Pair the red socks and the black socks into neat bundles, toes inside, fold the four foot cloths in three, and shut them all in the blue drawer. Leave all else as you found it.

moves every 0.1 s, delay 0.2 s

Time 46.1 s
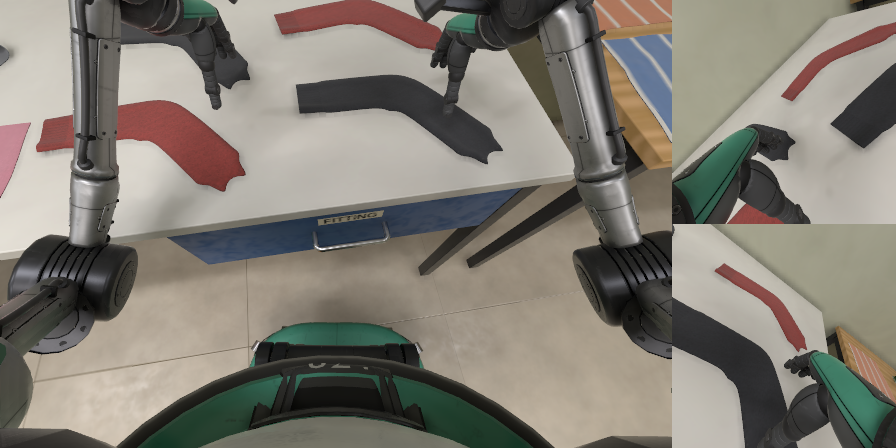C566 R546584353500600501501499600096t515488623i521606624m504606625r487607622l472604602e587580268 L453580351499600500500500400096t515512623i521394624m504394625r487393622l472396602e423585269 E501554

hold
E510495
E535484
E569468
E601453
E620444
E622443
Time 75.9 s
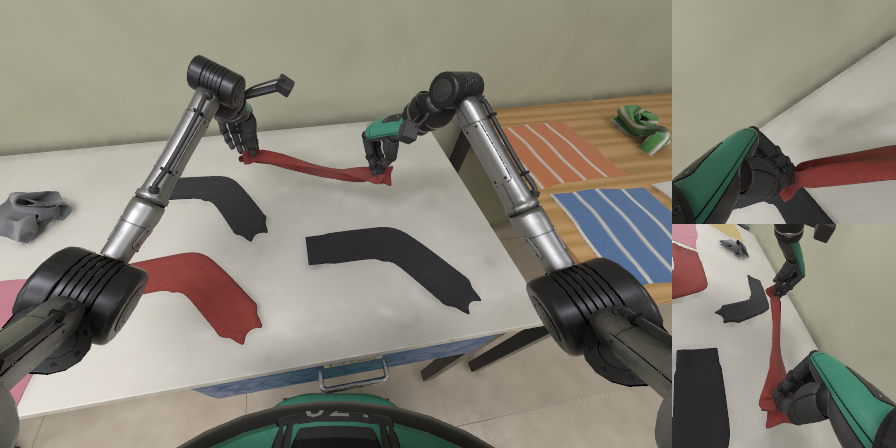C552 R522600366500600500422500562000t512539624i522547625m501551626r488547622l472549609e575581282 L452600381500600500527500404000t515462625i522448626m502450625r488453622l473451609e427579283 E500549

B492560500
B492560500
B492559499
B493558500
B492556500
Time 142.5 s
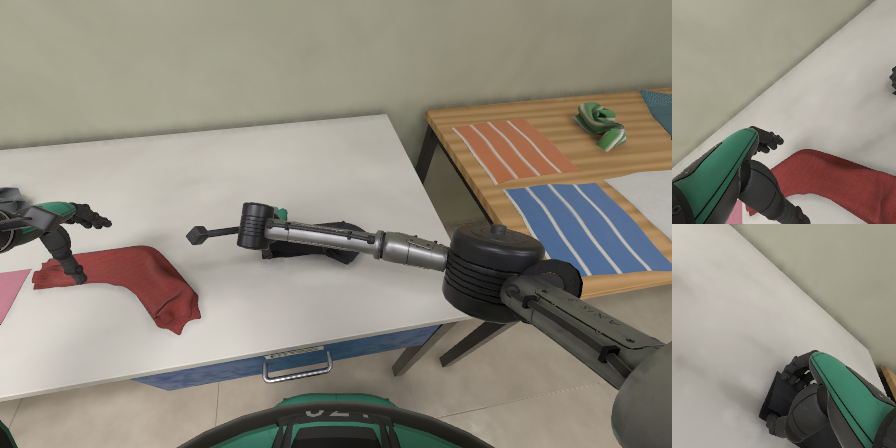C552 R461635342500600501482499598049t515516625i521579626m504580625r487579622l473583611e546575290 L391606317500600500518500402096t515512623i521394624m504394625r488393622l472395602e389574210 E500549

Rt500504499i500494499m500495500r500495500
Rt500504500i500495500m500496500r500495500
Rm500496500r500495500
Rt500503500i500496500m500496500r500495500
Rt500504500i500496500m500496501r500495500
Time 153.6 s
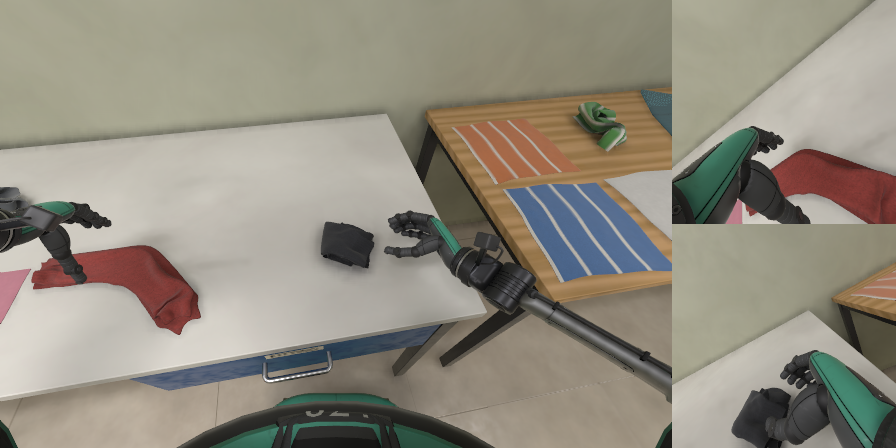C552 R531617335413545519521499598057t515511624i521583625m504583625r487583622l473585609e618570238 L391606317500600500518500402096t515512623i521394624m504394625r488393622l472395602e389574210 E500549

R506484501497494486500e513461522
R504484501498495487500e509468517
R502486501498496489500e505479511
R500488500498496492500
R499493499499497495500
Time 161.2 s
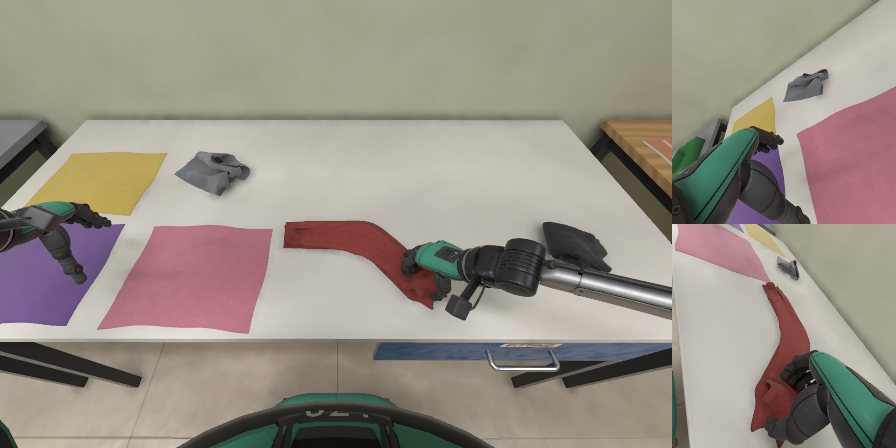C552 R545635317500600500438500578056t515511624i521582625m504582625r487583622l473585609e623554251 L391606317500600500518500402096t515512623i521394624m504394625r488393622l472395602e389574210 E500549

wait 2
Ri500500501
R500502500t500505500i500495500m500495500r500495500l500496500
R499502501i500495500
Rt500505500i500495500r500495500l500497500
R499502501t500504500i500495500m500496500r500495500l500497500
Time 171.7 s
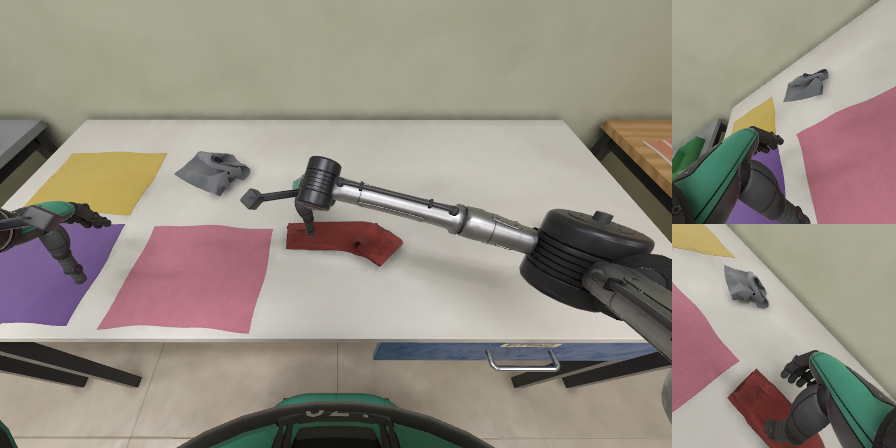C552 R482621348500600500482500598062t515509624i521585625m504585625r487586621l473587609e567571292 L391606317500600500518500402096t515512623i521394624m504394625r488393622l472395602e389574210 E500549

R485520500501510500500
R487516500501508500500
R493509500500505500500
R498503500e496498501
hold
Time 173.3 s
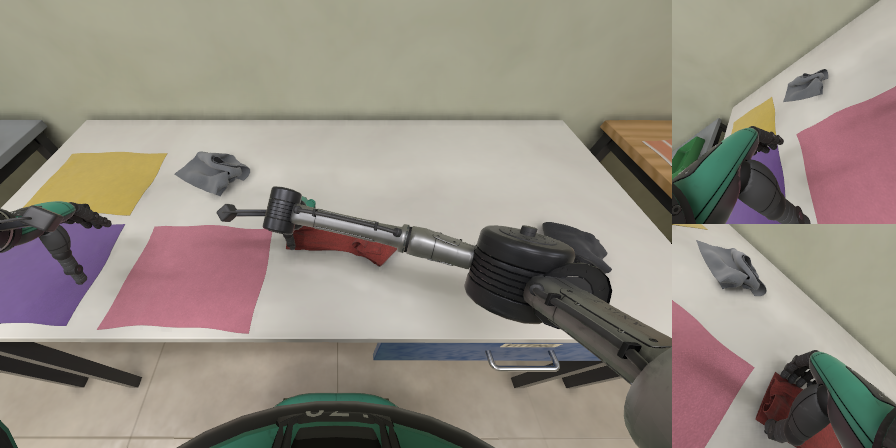C552 R475634349500600500499500600062t515509624i521585625m504585625r487586621l473587609e554576290 L391606317500600500518500402096t515512623i521394624m504394625r488393622l472395602e389574210 E500549

R500505500
R500503500
hold
hold
Rt500506500i500495500m500495500r500495500l500496500
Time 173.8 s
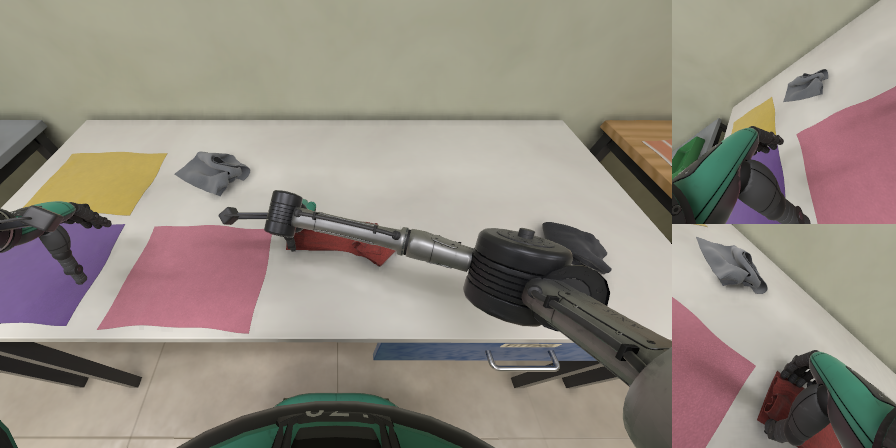C552 R475636349500600500499500600061t515509624i521585625m504585625r487586621l473587609e554576290 L391606317500600500518500402096t515512623i521394624m504394625r488393622l472395602e389574210 E500549

hold
Rt500506500i500495500r500495500l500497500
R500501499t500504500i500495500m500496500r500495500l500497500
Rt500504500i500495500m500496500r500495500l500497500
Rt500504500i500495500m500496500r500495500l500497500
Rt500504500i500495500m500496500r500495500l500497500
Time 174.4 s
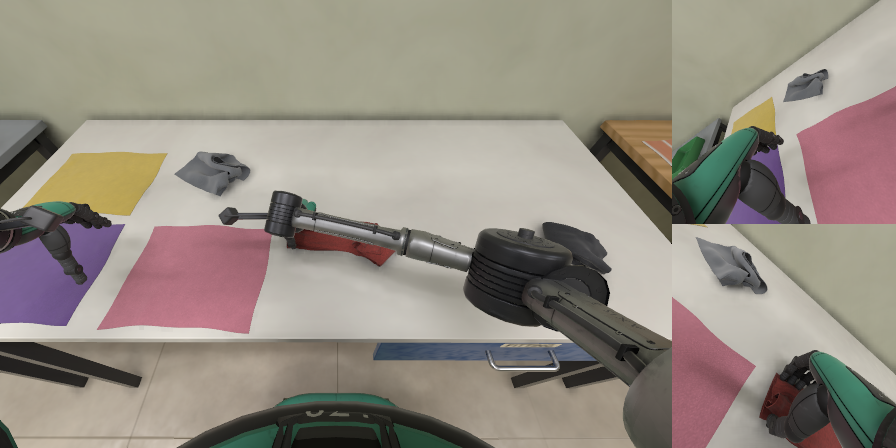C552 R475636349500600500499500600049t515516624i521579625m504579625r487578621l473582610e554576290 L391606317500600500518500402096t515512623i521394624m504394625r488393622l472395602e389574210 E500549

Rt500504500i500495500m500496500r500495500l500497500
Rt500504500i500495500m500496500r500495500l500497500
Rt500504500i500495500m500496500r500495500l500497500
Rt500504500i500495500m500496500r500495500l500497500
Rt500504500i500495500m500496500r500495500l500497500
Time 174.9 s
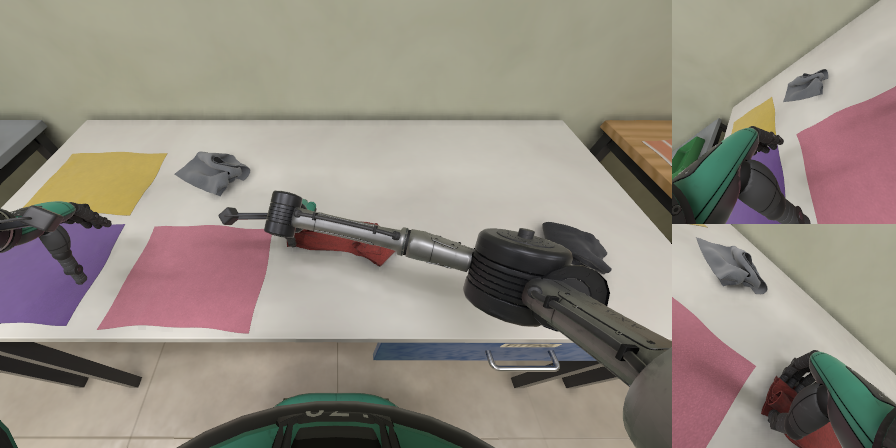C552 R475636349500600500499500600037t515521624i521573625m504573625r487570621l473577610e554576290 L391606317500600500518500402096t515512623i521394624m504394625r488393622l472395602e389574210 E500549

Rt500504500i500495500m500496501r500495500l500497500
Rt500504500i500495500m500496501r500495500l500496500
Rt500505500i500495500m500495500r500495500l500496500
Rt500505500i500495500m500495500r500495500l500496500
Rt500505500i500495500m500495500r500495500l500495500
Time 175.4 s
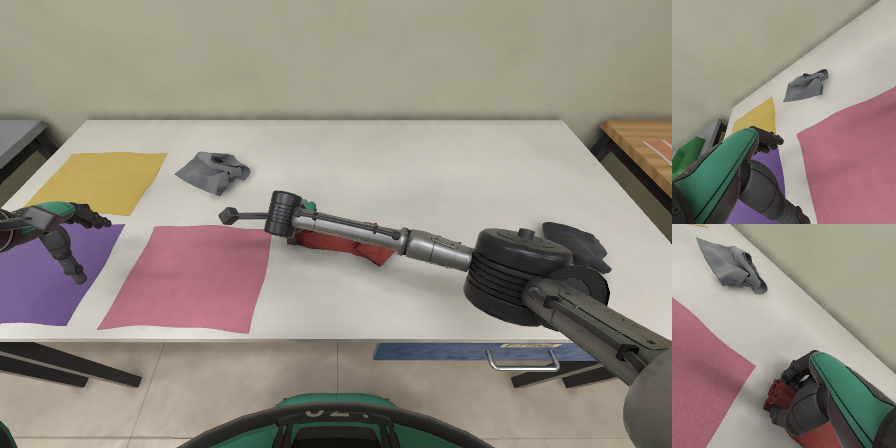C552 R475636349500600500499500600023t515528625i521565625m504566625r487562622l473571610e554576290 L391606317500600500518500402096t515512623i521394624m504394625r488393622l472395602e389574210 E500549

Rt500505500i500494500m500495500r500495500l500495500
Rt500505500i500494500m500495500r500495500l500495500
Rt500505500i500494500m500495500r500495500l500494500
Rt500506500i500493500m500495500r500495500l500494500
Rt500507499i500493499m500494499r500494500l500494500
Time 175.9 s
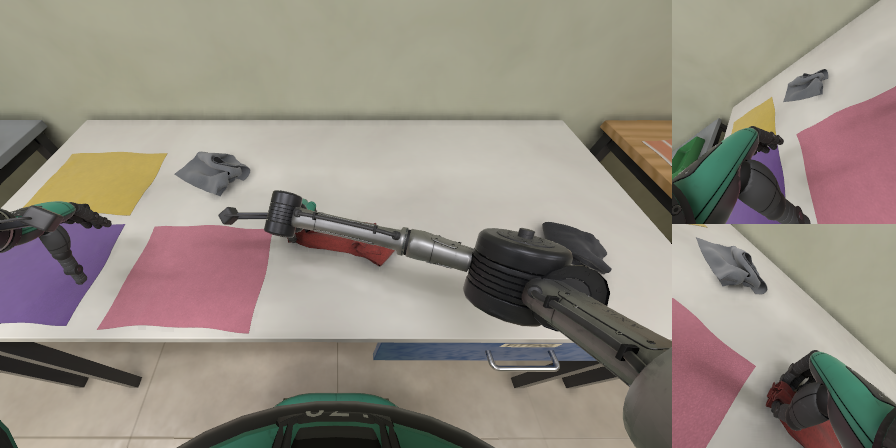C552 R475635349500600500499500600011t515533625i521558626m504559626r487555622l473564610e554576290 L391606317500600500518500402096t515512623i521394624m504394625r488393622l472395602e389574210 E500549

Rt500508499i500491498m500494499r500494500l500494500
Rt500504499i500496499m500494500l500494500
Rm500494500l500494500
Rm500493499l500494499
Rt501522493i499489496m501495497
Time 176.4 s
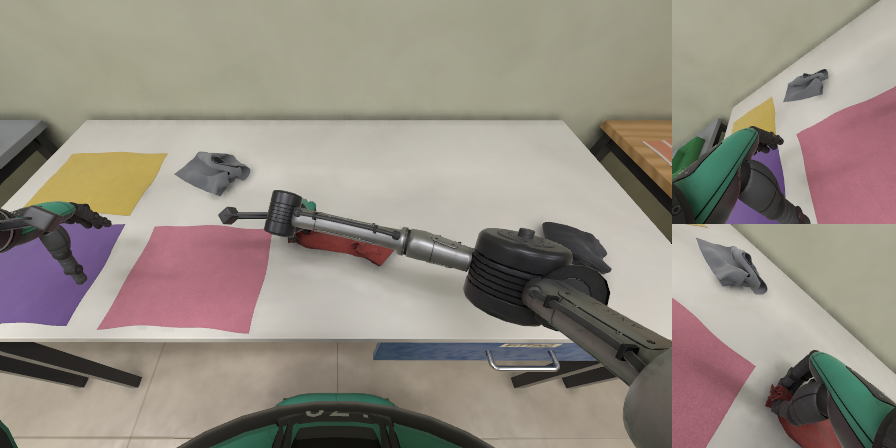C552 R475635349500600500499500600006t515533626i521554627m504553627r487548622l472554610e554576290 L391606317500600500518500402096t515512623i521394624m504394625r488393622l472395602e389574210 E500549

Rt503536485i499482492m501492494
Rt505546476i498476488m501489493
Ri495478489
Ri493480490
Ri496478489
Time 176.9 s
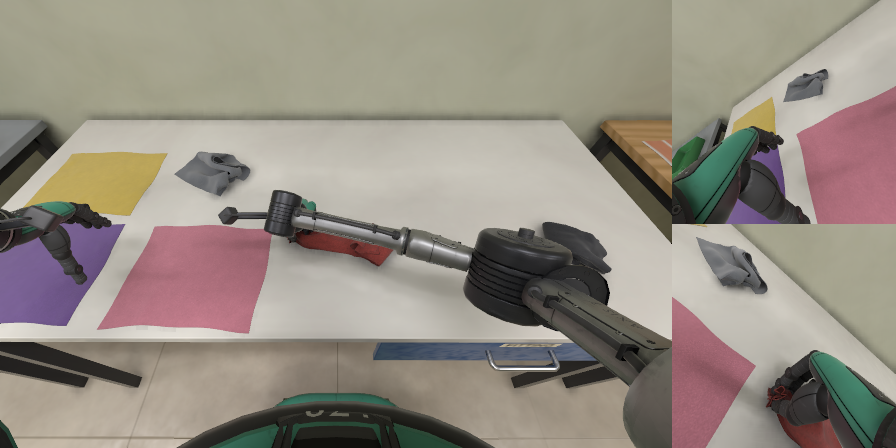C552 R475635349500600500499500600001t515536625i524552626m503553626r487547622l472549609e554576290 L391606317500600500518500402096t515512623i521394624m504394625r488393622l472395602e389574210 E500549

hold
R501501500t506541478
R503495500500500502500
R506488500500500505500t506542478i497476489
R508482500500500507500
R509478500500500508500i497475488m503487493
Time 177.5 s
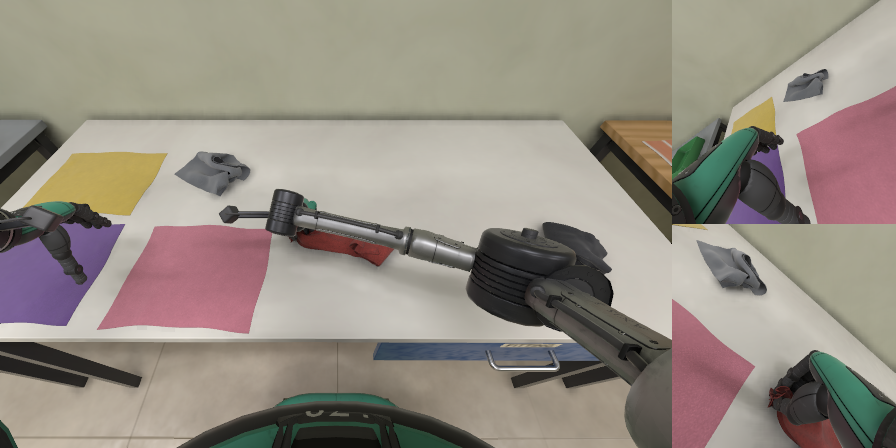C552 R476632349495600500499500600000t515538625i522553626m502553626r487547622l472549609e557576290 L391606317500600500518500402096t515512623i521394624m504394625r488393622l472395602e389574210 E500549

R510477500500500509500t506542477m503486493e524496501
R510478500500500510500i497475488
R512481500500501511500
R513484500500502512500i497474488
R515486499500503514500
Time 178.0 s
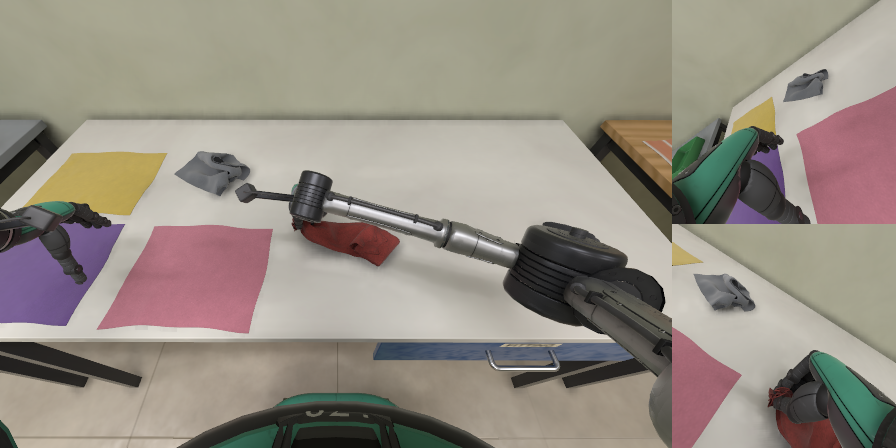C552 R480622349480598501499499600000t515539625i522553626m501552626r487547622l472549609e570575289 L391606317500600500518500402096t515512623i521394624m504394625r488393622l472395602e389574210 E500549

R515487499500504515500
R516489499501505515500
R516489499501505516500
R517491498501505516500
R518492498501505517500e527502480
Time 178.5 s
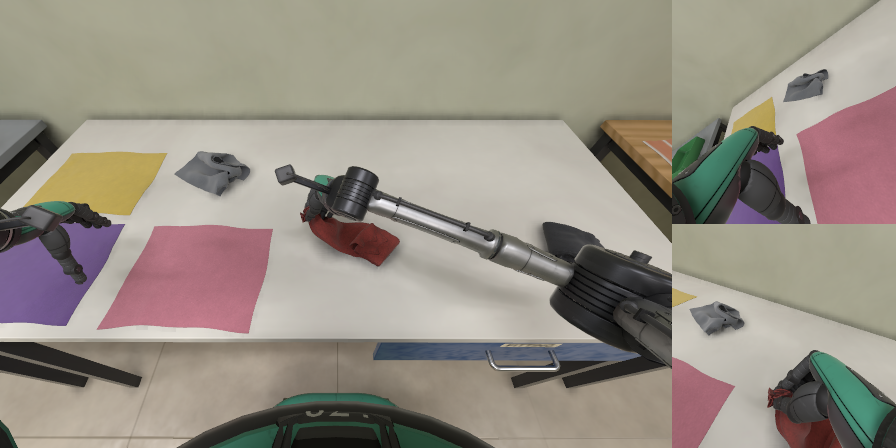C552 R488614348452588505508499600000t514538625i521553626m501552626r487547622l472549609e584578281 L391606317500600500518500402096t515512623i521394624m504394625r488393622l472395602e389574210 E500549

R519494498501505517500
R519497498501505517500
R519500497502505517500
R520501497503506517500
R521503496504506516500
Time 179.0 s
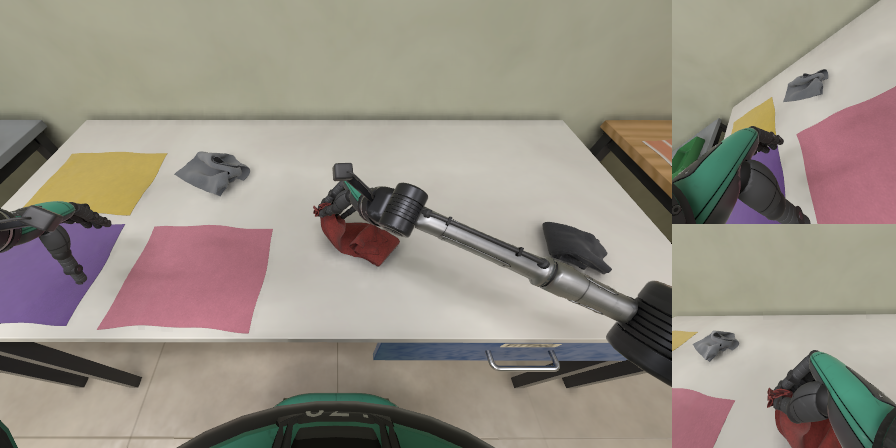C552 R496612348431571511516500599000t514538625i521552626m501552626r487547622l472549609e597580269 L391606317500600500518500402096t515512623i521394624m504394625r488393622l472395602e389574210 E500549

R521505496504506516500
R520506495504506516500
R520507495504506516500t506542477
R520508495504506515500
R521508494504506514500
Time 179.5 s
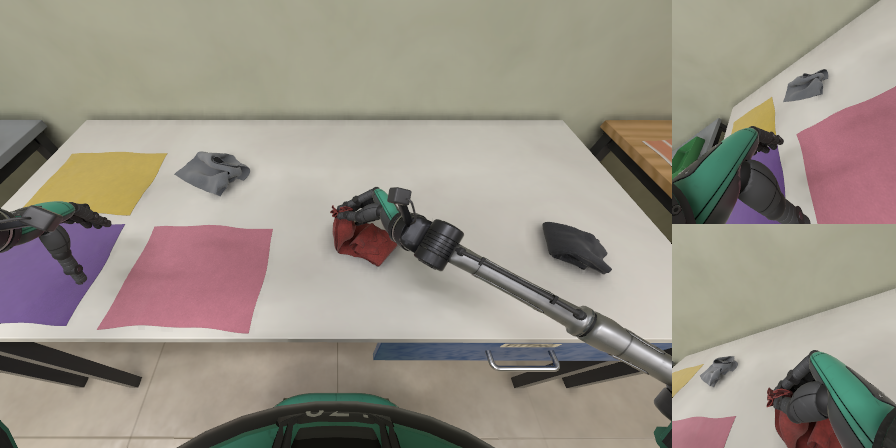C552 R508614346414545525527499596000t514539625i521553626m501552626r487547622l472549609e602585252 L391606317500600500518500402096t515512623i521394624m504394625r488393622l472395602e389574210 E500549

R521509494504506513500
R521510493503505511500
R520510492503505509500
R520511491503506507500
R518513491502505506500
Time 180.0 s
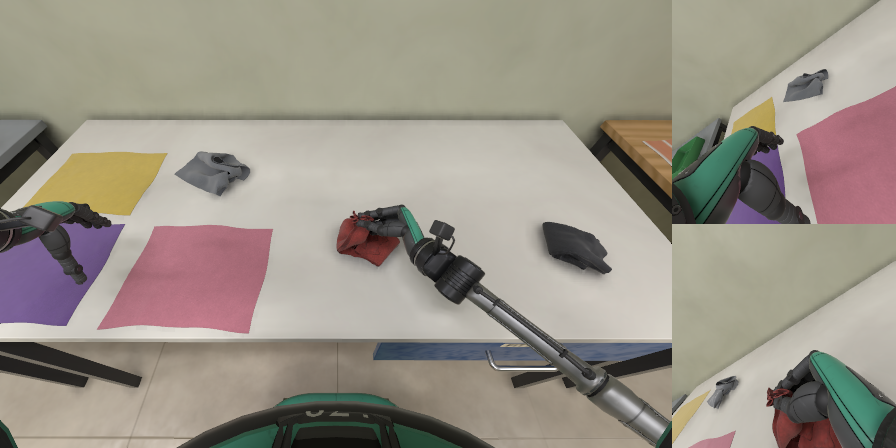C552 R518617343410527534535500594000t514539625i521553626m501552626r487547622l472549609e598592234 L391606317500600500518500402096t515512623i521394624m504394625r488393622l472395602e389574210 E500549

R517513491502504505500
R516511491502504505500
R513509492502504504500
R508506496
hold
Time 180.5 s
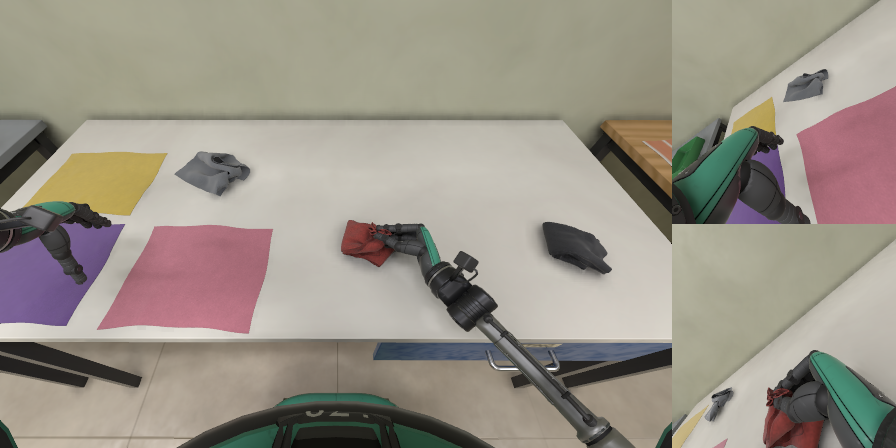C552 R527623338411518542542500591000t514539625i522553626m501552626r487547622l472549609e591596221 L391606317500600500518500402096t515512623i521394624m504394625r488393622l472395602e389574210 E500549

hold
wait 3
R499499500
hold
hold
hold
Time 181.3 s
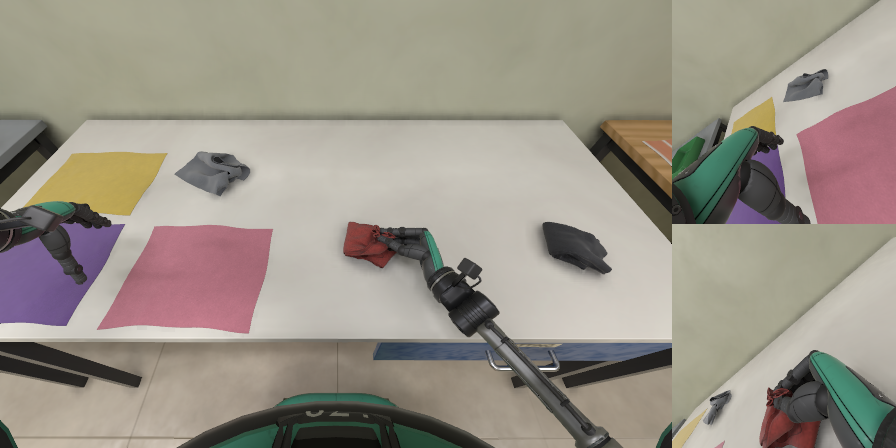C552 R527623338411517542543500590000t514539625i522553626m501552626r487547622l472549609e591596221 L391606317500600500518500402096t515512623i521394624m504394625r488393622l472395602e389574210 E500549

R503499497500501500500
R506499494500502500500
R508500492500502500500
R508500494500502500500
R505500496
hold
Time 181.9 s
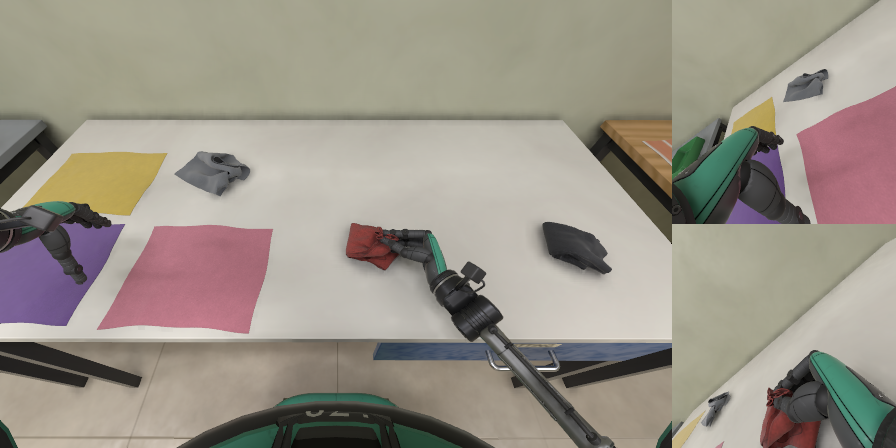C552 R530623336412518545545500589000t514539625i522553626m501552626r487547622l472549609e590596217 L391606317500600500518500402096t515512623i521394624m504394625r488393622l472395602e389574210 E500549

hold
hold
Rt505536481i497479490m504490495r500503500l499503501
Rt502512494i499498498m502504499r499515502l497513503
Rt500483500i499522501m502523500r498530501l498526502
Rt499470500i500526499m501527499r499530499l500527500
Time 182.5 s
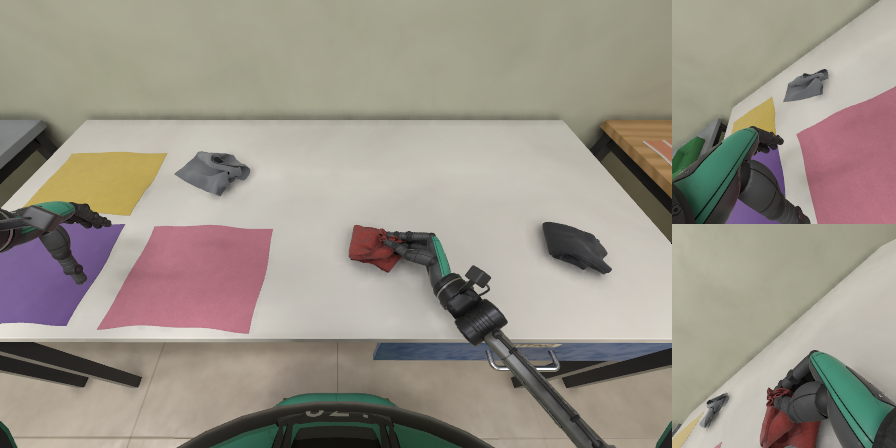C552 R531623335412518545546500589000t515540624i523555627m503555626r487552623l471554610e590595216 L391606317500600500518500402096t515512623i521394624m504394625r488393622l472395602e389574210 E500549

Rt500468500i499523498m501523498r501519498l502519498
Rt500484499i499512498m500511499r502509499l502511498
Rt500496500m500503500l502506499
Ri500501500
Rl500501500
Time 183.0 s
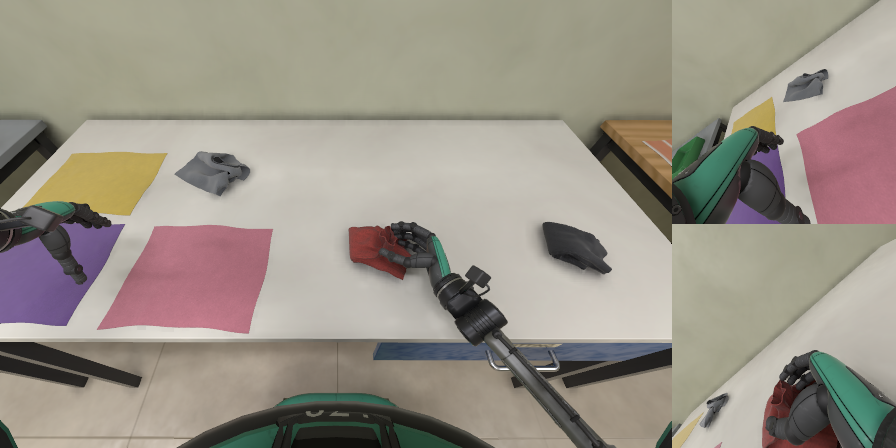C552 R531623335412518545546500589057t515511624i521582625m504583625r487583622l472584609e590595216 L391606317500600500518500402096t515512623i521394624m504394625r488393622l472395602e389574210 E500549

hold
R501500499
hold
hold
R501499500
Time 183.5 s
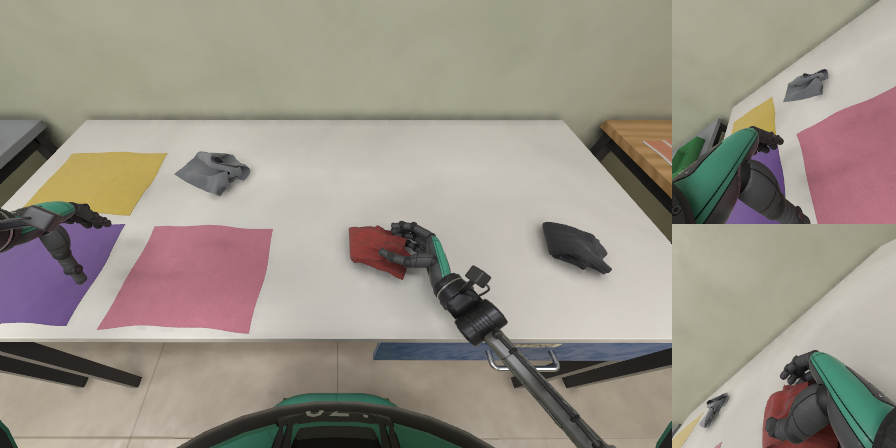C552 R531623335412518545546500589057t515511625i521582625m504583625r488583622l472585609e591595216 L391606317500600500518500402096t515512623i521394624m504394625r488393622l472395602e389574210 E500549

hold
R501500500
R501500499
hold
hold
hold
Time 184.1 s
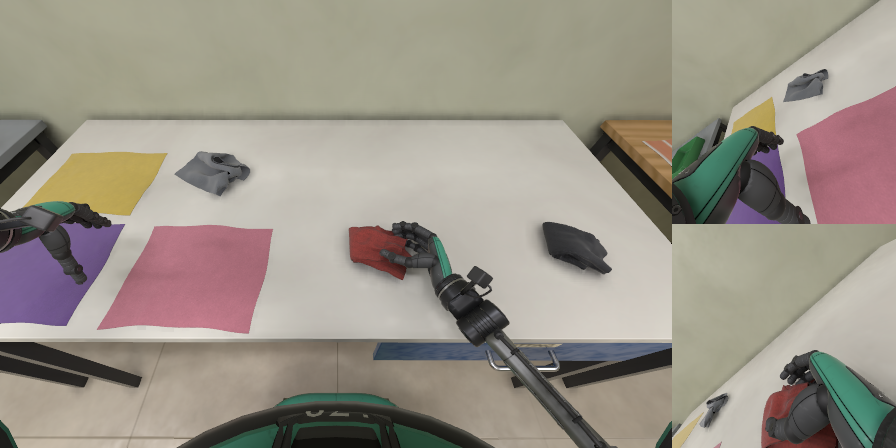C552 R531623335412518545546500589057t515511625i521582625m504583625r488583622l472585609e591595215 L391606317500600500518500402096t515512623i521394624m504394625r488393622l472395602e389574210 E500549

R507499496
R514498492
R520497489499500499500
R522495488499500498500
R521494491498499496500
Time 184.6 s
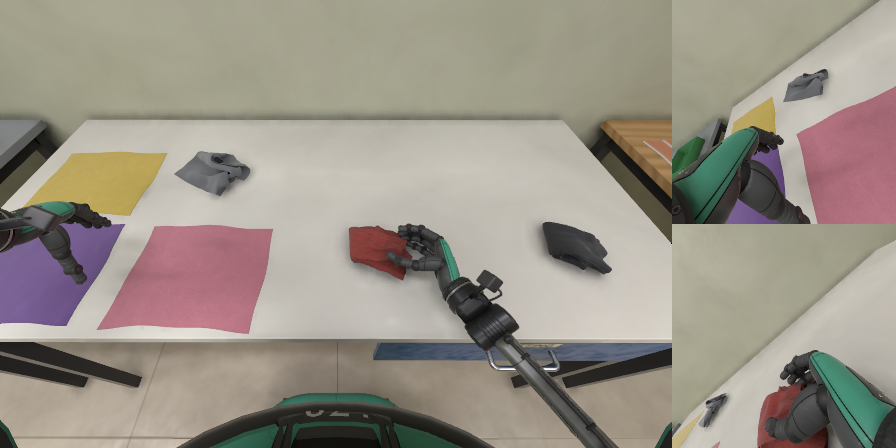C552 R536623332413519545546500589057t515511625i521582625m504583625r488583622l472585609e594592213 L391606317500600500518500402096t515512623i521394624m504394625r488393622l472395602e389574210 E500549

R518492496498497494500
R517490500497495491500
R516489501496493488500
R515487502495492486500
R514486502495492486500
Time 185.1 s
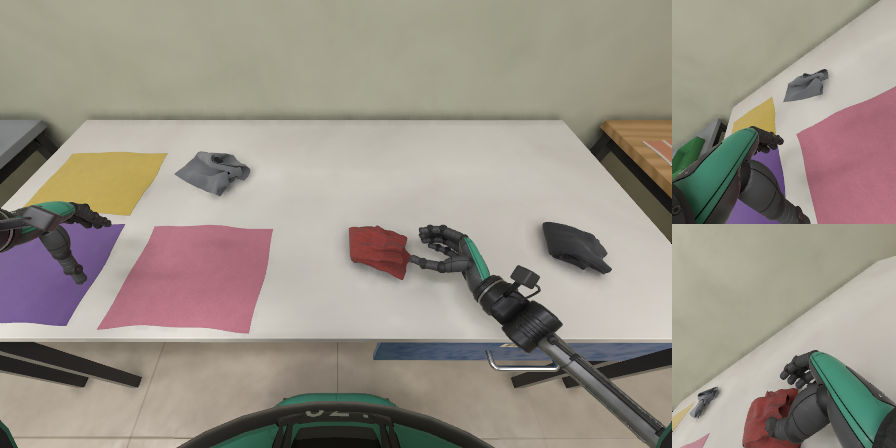C552 R547618330414535537538498592057t515511625i521582625m504583625r488583622l472585609e610579215 L391606317500600500518500402096t515512623i521394624m504394625r488393622l472395602e389574210 E500549

R512485503495492486500
R509483504496492487500
R507483505496492487500
R506484505496493488500
R505485505496494489500
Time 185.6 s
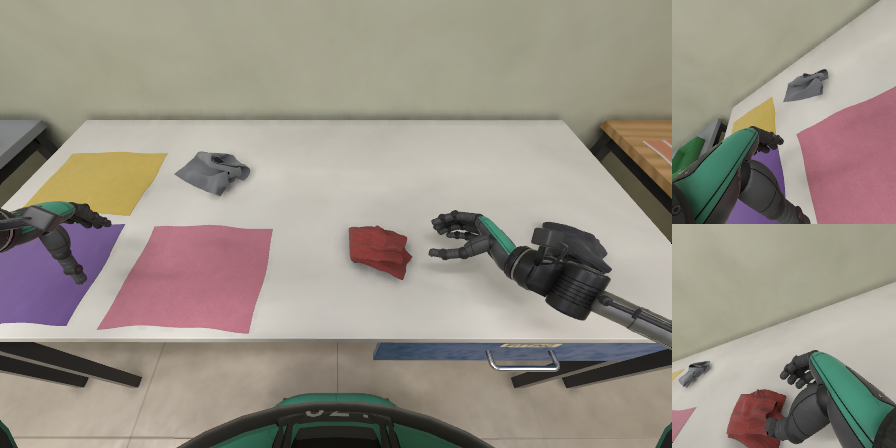C552 R552612331420556523526498597057t515511625i521582625m504583625r488583622l472585609e626554231 L391606317500600500518500402096t515512623i521394624m504394625r488393622l472395602e389574210 E500549

R505487504497496491500
R504487504498496492500
R501489504498496493500
R499491503498497495500
hold
